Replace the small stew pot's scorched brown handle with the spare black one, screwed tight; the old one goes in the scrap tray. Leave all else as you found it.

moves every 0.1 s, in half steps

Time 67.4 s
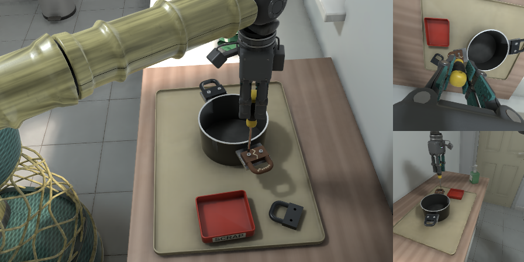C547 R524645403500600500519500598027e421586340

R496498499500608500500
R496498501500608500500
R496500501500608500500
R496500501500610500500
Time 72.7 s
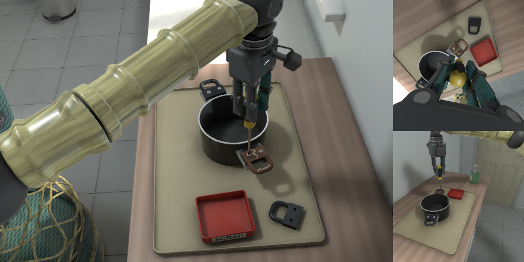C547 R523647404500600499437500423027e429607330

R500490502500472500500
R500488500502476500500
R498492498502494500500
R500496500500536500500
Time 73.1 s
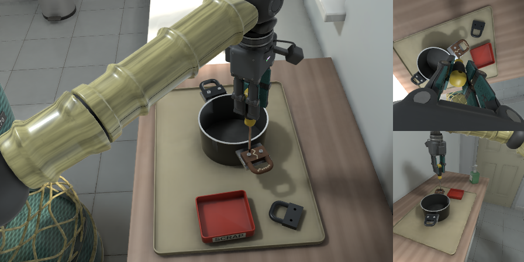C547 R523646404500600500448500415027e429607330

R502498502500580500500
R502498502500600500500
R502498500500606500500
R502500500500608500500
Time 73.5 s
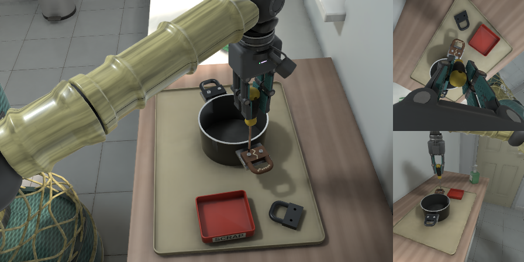C547 R523646404500600500405500467027e428603332

R502498500500606500500
R502498498500606498500
R500498498500608498500
R500498498502608498500
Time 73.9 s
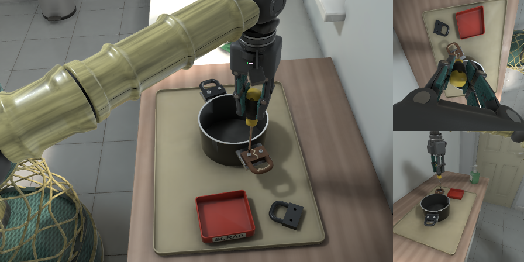C547 R524646403500600500411500546027e426597334

R500498498502608500500
R499498496500608500500
R499498496500608500500e483460520
R498498498500608500500
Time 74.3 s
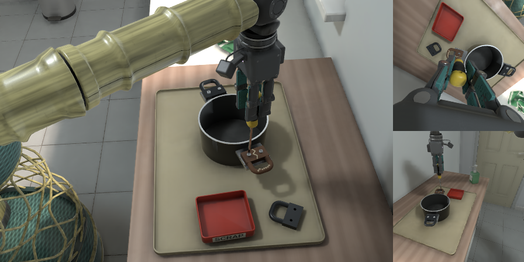C547 R524646402500600500473500596027e423590338

R496498501500608498500
R496500499500608498500
R496498499500608500500
R496496501500608500500
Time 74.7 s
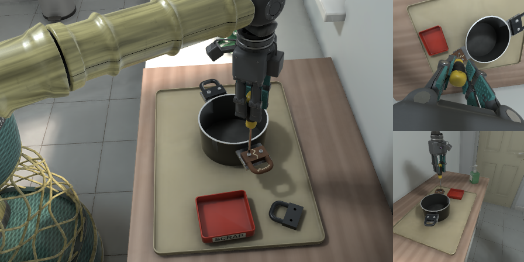C547 R523645402500600500551500586027e419582342

R498498502500608500500
R496500501500610500500
R496500501500612500500
R496500503500612498500
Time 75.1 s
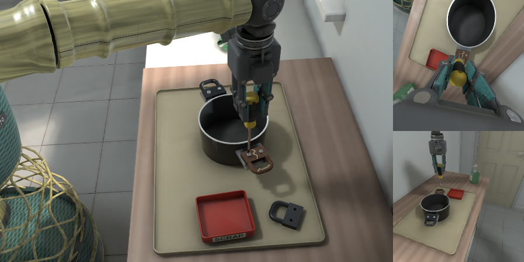C547 R523646402500600500598500520027e415574350

R499498504500612498500
R498498502500606500500
R500498502500592500500
R500500502500554500500
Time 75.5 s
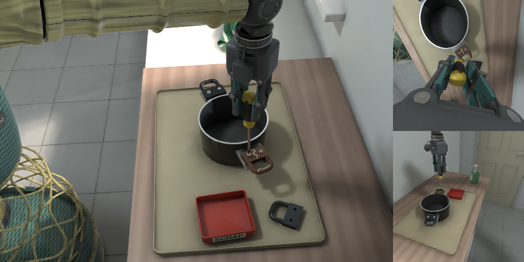C547 R522646403500600500583500445027e412567359

hold
hold
R500498500500500500500
hold
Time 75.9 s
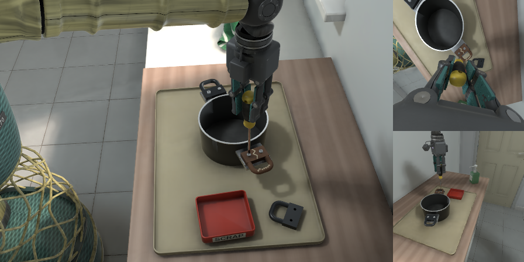C547 R522646403500600500579500438027e412567360

hold
R498508500500490500500
R498516500500480500500
R500512500500464500500
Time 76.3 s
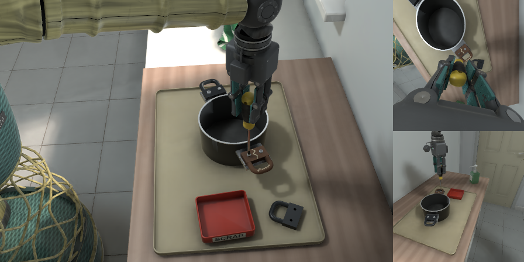C547 R522647403500600500583500444027e412568359

R500506500500450500500
R500504500500442502500
R502504498500442502500e509518477
R500506498500442502500
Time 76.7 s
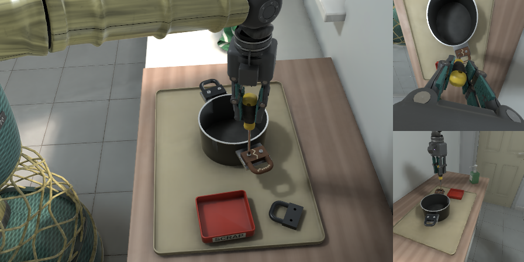C547 R522647403500600499598500481027e414571354

R500506500500440500500
R500506500500440502500
R502506500502442502500
R502506500502442502500
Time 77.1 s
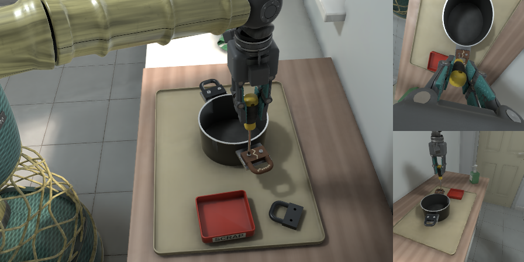C547 R523647403500600499597500525027e416575349

R502506500500442502500
R502506500500440502500
R500506500500440502500
R500506500502442502500
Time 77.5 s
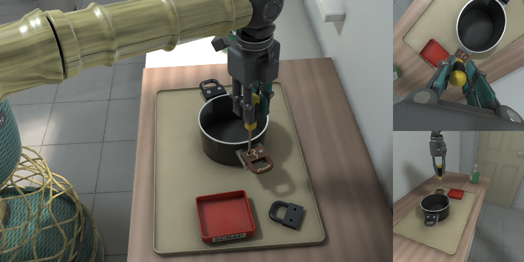C547 R523647403501600499577500564027e418579345

R502506500502442502500
R502506500500442502500
R502506500500442502500
R500506500500442502500
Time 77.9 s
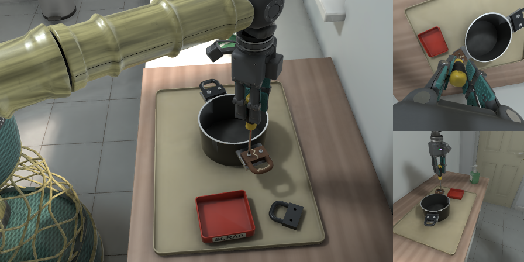C547 R523647402500600499542500591027e420584341

R500506500500438502500
R500506502500418502500
R502506502500400502500
R502506502500394502500
